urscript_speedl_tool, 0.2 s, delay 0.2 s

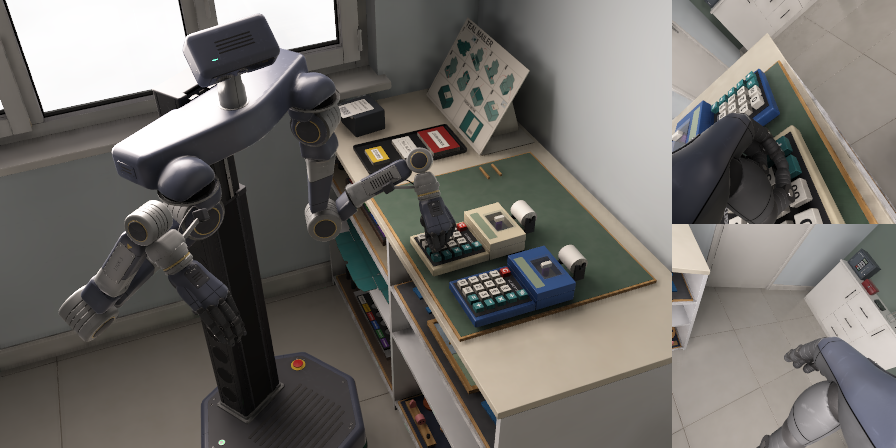R -307 1086 1089, 1 100 0, 80 -1 -59, 96, tips 15 -12 123, 21 106 124, 4 106 125, -13 107 122, -28 104 102. L 159 1358 1584, 0 100 -1, -33 1 94, 0, tips 17 -41 106, 20 -50 107, 7 -45 63, -10 -44 55, -22 -42 50. Base. Camera 1406, -4 62 78, 100 7 0

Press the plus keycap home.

speedl(in_tool([0.000, 0.000, 0.000, 0.00, 0.00, 0.00]), a=5) # right
rq_move(0) # right
set_thumb([0.000, 0.000, 0.000]) # right
set_index([0.000, 0.000, 0.000]) # right
set_middle([0.000, 0.000, 0.000]) # right
set_ring([0.000, 0.000, 0.000]) # right
set_little([0.000, 0.000, 0.000]) # right
speedl(in_tool([-0.002, -0.088, 0.007, 0.00, 0.00, 0.00]), a=5) # left
rq_move(255) # left
set_thumb([0.000, 0.000, 0.000]) # left
set_index([0.000, 0.000, 0.000]) # left
set_middle([0.000, 0.000, 0.000]) # left
set_ring([0.000, 0.000, 0.000]) # left
set_little([0.000, 0.000, 0.000]) # left
set_base([0.000, 0.000, 0.00])
